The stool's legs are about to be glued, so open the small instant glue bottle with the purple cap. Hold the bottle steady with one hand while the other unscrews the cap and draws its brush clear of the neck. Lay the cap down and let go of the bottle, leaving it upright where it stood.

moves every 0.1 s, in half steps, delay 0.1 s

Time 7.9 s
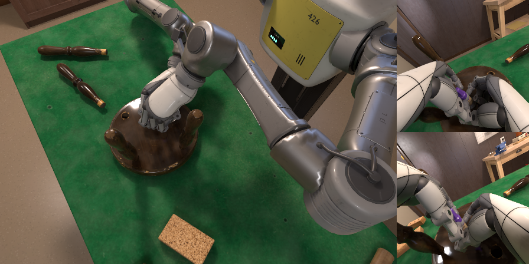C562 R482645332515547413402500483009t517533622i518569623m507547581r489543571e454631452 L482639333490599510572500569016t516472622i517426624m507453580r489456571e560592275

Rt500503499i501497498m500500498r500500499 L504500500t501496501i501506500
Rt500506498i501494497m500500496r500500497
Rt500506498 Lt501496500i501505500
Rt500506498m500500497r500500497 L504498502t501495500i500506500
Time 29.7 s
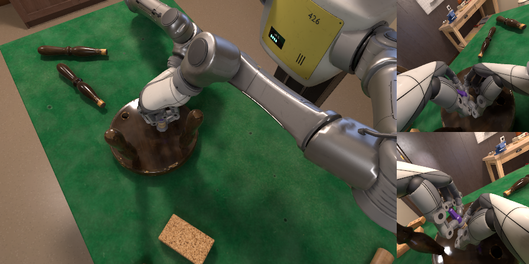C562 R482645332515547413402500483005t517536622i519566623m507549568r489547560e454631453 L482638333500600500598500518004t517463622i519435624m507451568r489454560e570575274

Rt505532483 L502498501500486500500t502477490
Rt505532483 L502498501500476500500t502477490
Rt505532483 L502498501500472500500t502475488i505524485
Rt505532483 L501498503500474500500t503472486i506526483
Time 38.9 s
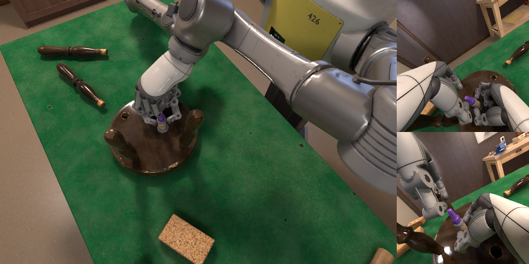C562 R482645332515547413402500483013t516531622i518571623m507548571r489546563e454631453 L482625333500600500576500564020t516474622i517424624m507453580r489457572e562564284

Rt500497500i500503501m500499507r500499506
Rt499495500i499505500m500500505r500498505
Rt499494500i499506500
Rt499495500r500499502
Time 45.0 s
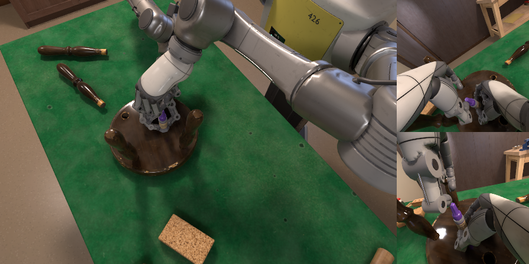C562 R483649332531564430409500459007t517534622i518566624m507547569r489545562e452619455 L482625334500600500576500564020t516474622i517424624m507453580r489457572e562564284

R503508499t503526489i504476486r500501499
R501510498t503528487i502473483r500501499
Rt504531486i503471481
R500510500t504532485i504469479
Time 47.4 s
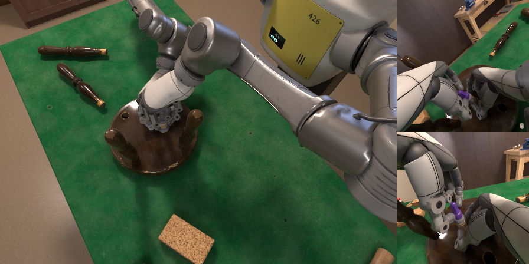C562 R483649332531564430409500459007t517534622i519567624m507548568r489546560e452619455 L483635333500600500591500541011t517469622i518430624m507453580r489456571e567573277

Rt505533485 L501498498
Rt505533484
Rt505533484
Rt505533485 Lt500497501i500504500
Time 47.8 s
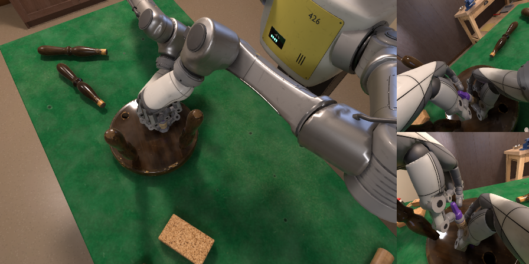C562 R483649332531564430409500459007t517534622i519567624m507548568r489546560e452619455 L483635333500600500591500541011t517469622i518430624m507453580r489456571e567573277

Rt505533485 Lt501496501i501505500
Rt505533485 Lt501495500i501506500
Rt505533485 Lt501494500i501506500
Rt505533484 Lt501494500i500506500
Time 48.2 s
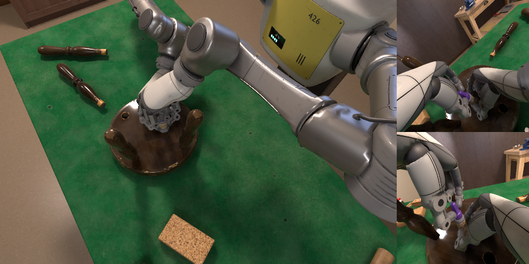C562 R483649332531564430409500459007t517534622i519567624m507548568r489546560e452619455 L483635333500600500591500541005t517465623i519434624m507453580r489456571e567573277

Rt505533484 Lt500498500i499500499
Rt505533484 L502500501t500497498i500504497r500500499
Rt505533485 Lt500495497i501507496m500500497r500500497
Rt505533485 Lt501494497i502509496
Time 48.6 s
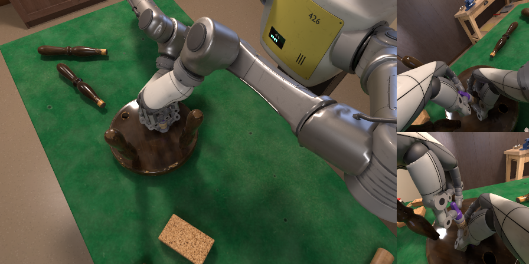C562 R483649332531564430409500459007t517534622i519567624m507548568r489546560e452619455 L483635333500600500591500541002t518462623i518436624m507453580r489456571e567573277

Rt505533484 Lt500494498m500500496r500500497
Rt505533484 Lt500495498i501507497m500500497r500500497
Rt505533484 Lt500497499i501505498m500500497r500500497
Rt505533484 Lt500498499m500500497r500500497
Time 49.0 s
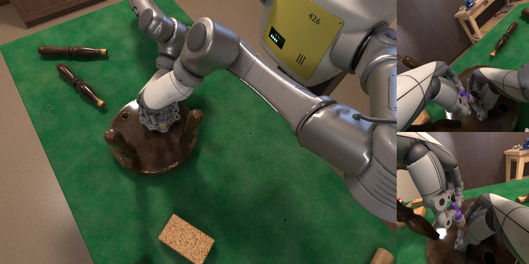C562 R483649332531564430409500459007t517534622i519567624m507548568r489546560e452619455 L483635333500600500591500541001t518462622i519436624m507453575r489456567e567573277

Rt505533484 Li501504498m500500497r500499498
Rt505533484 Lm500499498
Rt505533484 Lm500499500
Rt505533484
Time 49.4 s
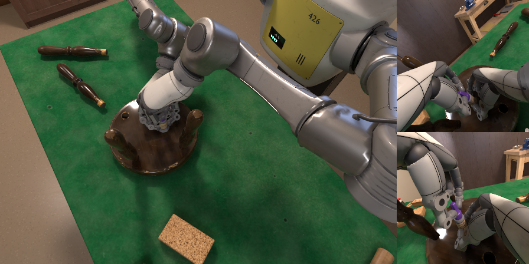C562 R483649332531564430409500459007t517534622i519567624m507548568r489546560e452619455 L483635333500600500591500541002t518462622i519436624m507452573r489455564e567573277

Rt505533484
Rt505533484
Rt505533484 Lt500494498i501508497r500500501
Rt505533484 Lt501489496i502513494
Rt505533484 Lt501485495i503516492m500500498r500499498
Rt505533484 Lt501483494i503518491m500500497
Rt505533484 Lt501484494i503518490m500500497r500499497
Rt505533484 Lt501481492i504521487m500499497
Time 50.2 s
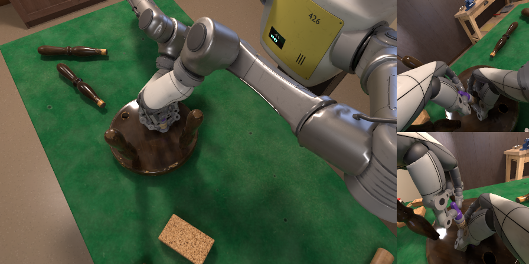C562 R483649332531564430409500459007t517534622i519567624m507548568r489546560e452619455 L483635333500600500591500541001t518461622i519436624m507452570r489454562e567573277

Rt505533484 Lt501482493i504521488r500499498
Rt505533484 Lt501484493i502518490
Rt505533484 Lt501483493
Rt505533484 L502502501t501482492m500501501r500501501
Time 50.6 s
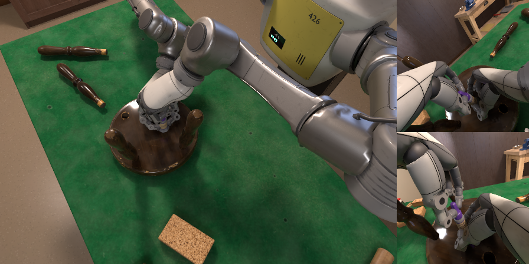C562 R483649332531564430409500459007t517534622i519567624m507548568r489546560e452619455 L482635333500600500591500541001t518461622i520437623m507451568r489453560e567573277

Rt506533484 L502504501t501483492m500501502r500501502
Rt506533484 L502508501t501483492m500501503r500501502
Rt506533484 L502510501t501483493r500501502
Rt506533484 Lt501483493
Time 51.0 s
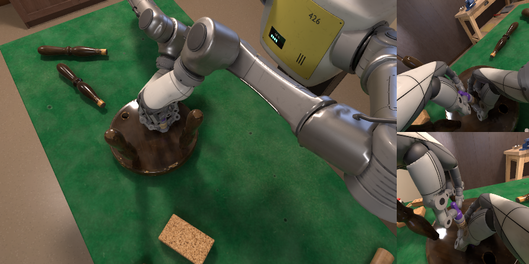C562 R483649332531564430409500460007t517534622i519567624m507548568r489546560e452619455 L482635333500600500591501541000t518461622i520437623m507452570r489454562e567573277

Rt506533484 L502510501t501482493
Rt506533484 Lt501482493
Rt506533484 Lt501482493
Rt506533484 Lt501483493m500500501
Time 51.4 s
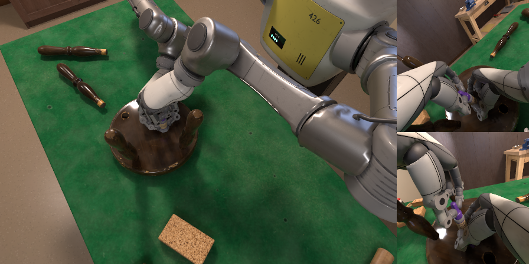C562 R483649332531564430409500460007t517534622i519567624m507548568r489546560e452619455 L482635333499600500591501541000t518461622i520437623m507452571r489455563e566573277

Rt506533484 L502512501t501482493
Rt506533484 Lt501482493
Rt506533484 L502514501t502482493
Rt506533484 L502518501t502482493
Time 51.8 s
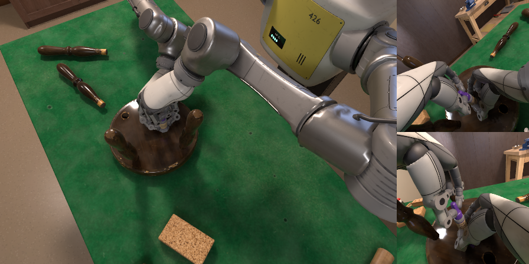C562 R483649332531564430409500460007t517534622i519567624m507548568r489546560e452619455 L482635333499600500591501541000t518461622i520437623m507452572r489455563e566573277

Rt506533484 Lt502482493
Rt506533484 Lt501482493
Rt506533484 Lt501482493
Rt506533484 Lt501482493
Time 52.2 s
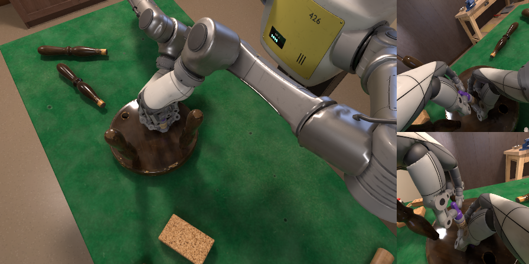C562 R483649332531564430409500460007t517534622i519567624m507548568r489546560e452619455 L482635333499600500591501541000t518461622i520437623m507452572r489455563e566573277

Rt506533484 Lt501482493
Rt506533484 L502518501t501482493
Rt506533484 L502520501t501482493
Rt506533484 L502522501t501482493
Rt506533484 L502524501t501482493
Rt506533484 Lt501482493
Rt506533484 L502524501t501482494
Rt506533484 Lt502482494
Rt506533484 Lt502482494
Rt506533484 Lt502482494
Rt506533484 L502524501501496498500t502482494
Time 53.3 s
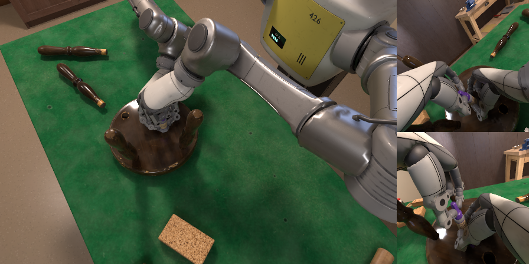C562 R483649332531564430409500460007t517534622i519567624m507548568r489546560e452619455 L482636333499600500591501541001t518462621i520437622m507452572r489455563e566573277

Rt506533484 L502524501501484498500t502482494
Rt506533485 L504524502499474497500t502482494
Rt506533485 L504524502500470496500t502482494
Rt506533485 L502524501502476496500t502482494
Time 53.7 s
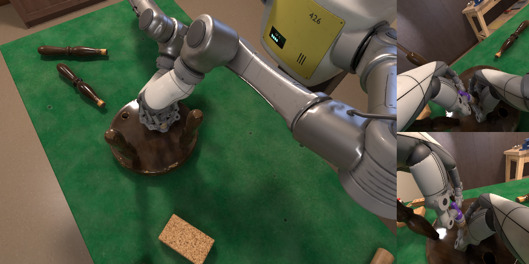C562 R483649332531564430409500459007t517534622i519567624m507548568r489546560e452619455 L482636332499600500584501554001t518462621i521438622m507452572r489455563e563573279

Rt506533485 Lt501482494
Rt506532485 Lt501482494
Rt506532485 Lt501482494
Lt501482494
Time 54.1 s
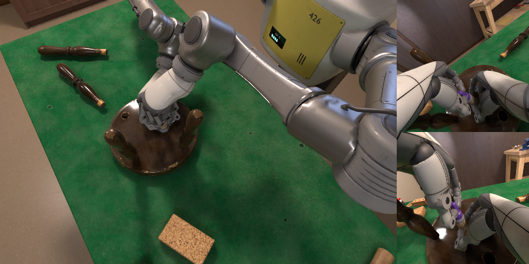C562 R483649332531564430409500459007t517534622i519567624m507548568r489546560e452619455 L482636332499600500581501558001t518462621i521438622m507452572r489455563e562572280

L504524502499492497500t501482494
L504524502499482497500t501482494e480500515
L504524502499474497500t501482494
L504524502499470497500t501482494
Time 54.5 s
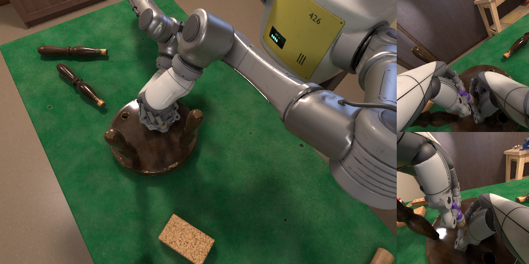C562 R483649332531564430409500459007t517534622i519567624m507548568r489546560e452619455 L483636333499600500575501566001t518462621i521438622m507452572r489455563e560571282

L504522502501476498500t501484496i500515494
L504524502502486496500t501488497i500511496r500500501
Lt501492498i501507498m500500501r500500502
hold
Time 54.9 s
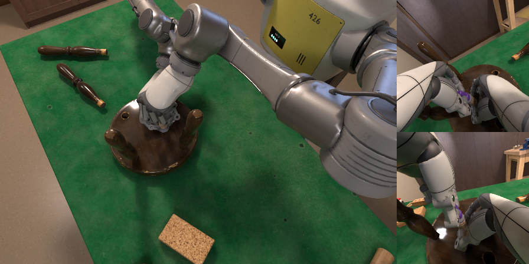C562 R483649332531564430409500459007t517534622i519567624m507548568r489546560e452619455 L483636333499600500567500574001t518462621i519438622m507452572r489455564e558570284

Lt501492499m500500502r500501502
L504522502499494497500
L504522502499482497500
L504522502501474498500
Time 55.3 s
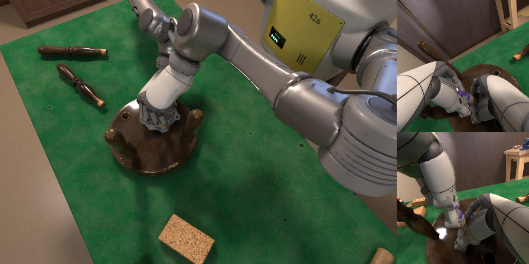C562 R483649332531564430409500459007t517534622i519567624m507548568r489546560e452619455 L483636333499600500563501577001t518462621i520437621m507452574r489456566e557570285

L504522500501470498500
L504522500501476498500
hold
L504522500499496497500
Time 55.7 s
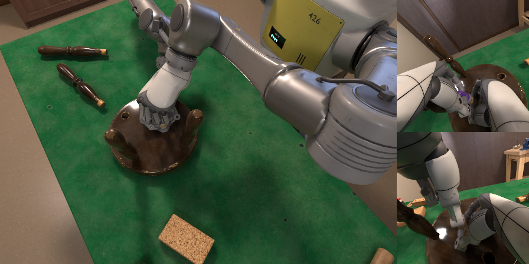C562 R483649332531564430409500459007t517534622i519567624m507548568r489546560e452619455 L482636333499600500551501586001t518463621i520438621m507452574r489456566e554569288

hold
hold
R501508498e498496499 L504524500501492498500
Re498496499 L504526500501486498500
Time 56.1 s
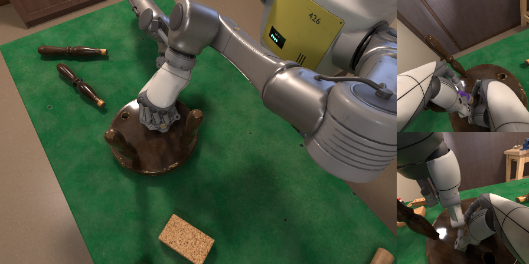C562 R483649332531564430409500459007t517534622i519567624m507548568r489546560e452619455 L482636333499600499550501586001t518463621i520438621m507452574r489456566e553569288

L504528500501482498500t500493499i500506500m500500501
L505530498502482496500
Lt500495500i500504501r500500501
hold
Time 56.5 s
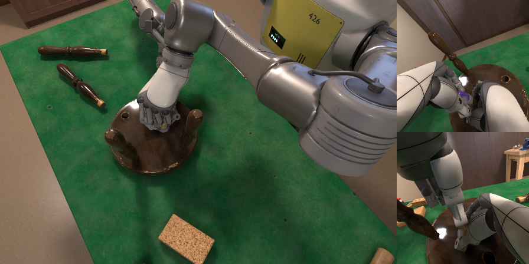C562 R483649332531564430409500459007t517534622i519567624m507548568r489546560e452618455 L482636333499600500540500592002t518463621i520438621m507452575r489456566e551569290

Lm500500501r500500501
hold
L506530501501498498500
R501506498 L506530501501492498500
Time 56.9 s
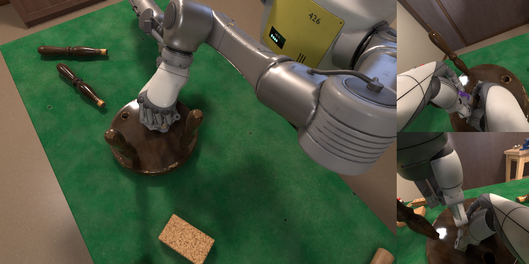C562 R483649332531564430409500459007t517534622i519567624m507548568r489546560e452618455 L482636333499600500539501592002t518463621i520437621m507452576r489456567e551569291

L506532501501486498500
L504534500502484496500
L506536501502484496500e481510511
hold
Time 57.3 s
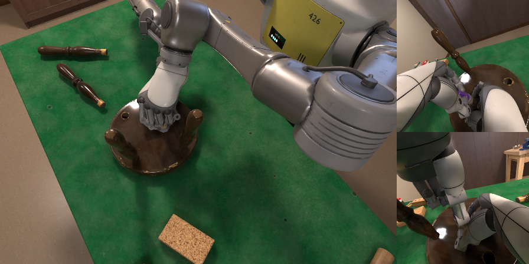C562 R483649332531564430409500459007t517534622i519567624m507548568r489546560e452618455 L482636333499600500530500595003t517464621i520438621m507452576r489456567e549568292

L506536501499494497500
hold
hold
R501504498 L506538501502492496500e488512505
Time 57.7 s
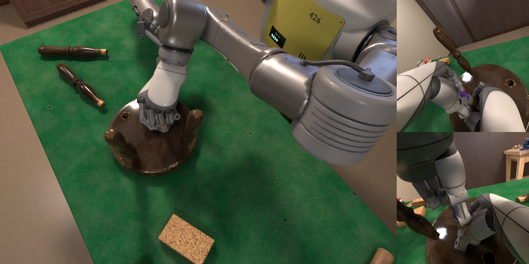C562 R483649332531564430409500459007t517534622i519567624m507548568r489546560e452617455 L482636333498600499528501596003t517464621i520437621m507452576r489456567e549568293

L506540501502486496500e487502514
L506542501502482496500e485500517
L506542501502482496500e483504516
Le483510512
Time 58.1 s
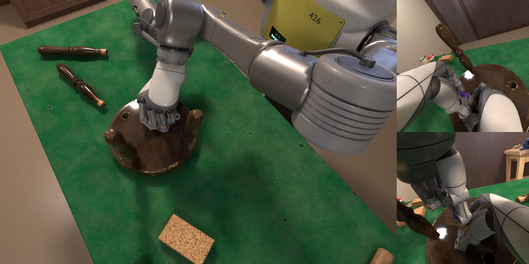C562 R483649332532564430409500459007t517534622i519567624m507548568r489546560e452618455 L483636333498600500518500598004t517464620i520436621m507452576r489456567e548565296

hold
hold
hold
L504534500500502496500
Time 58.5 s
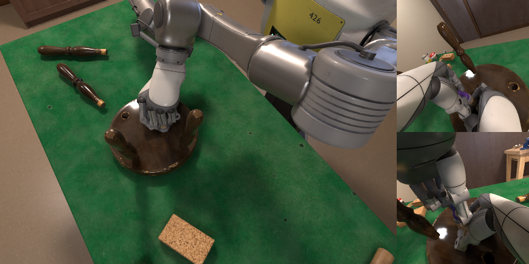C562 R483649332532563430409500459007t517534622i519567624m507548568r489546560e452618456 L483636333498600500517500599004t517464620i520436621m507452576r489456567e548564297

L504528500500506496500
L504520500501508498500
L504514500501508498500
L504508500501510498500
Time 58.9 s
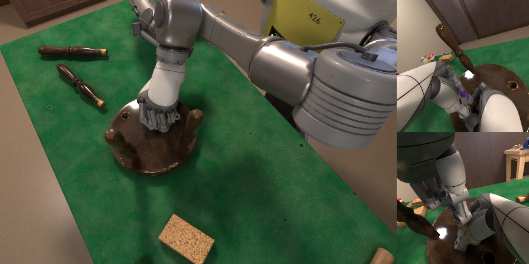C562 R483649332532564430409500459007t517534622i519567624m507548568r489546560e452618455 L483636333499600500522500598003t517464622i519436622m507452576r489456567e549564296

L504502500501510498500t500495500i500504500m500500501r500500501
Lt500499499i500501499m500500501r500500501
R501504498 Lt500501499i500500499m500500499r500500499
L504504500t500502499i500499499m500500499r500500499
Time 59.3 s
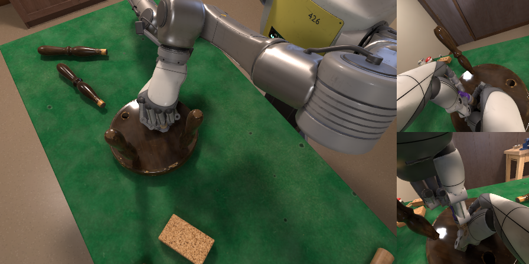C562 R483649332531564430409500459007t517534622i519566624m507548568r489546560e452617455 L483636333500600500526500597003t517464622i519436622m507453576r489456568e550563295

hold
Lt500502500i500498500
Lt499504500i500496500
Lt499508501i499493501m500500502r500500501
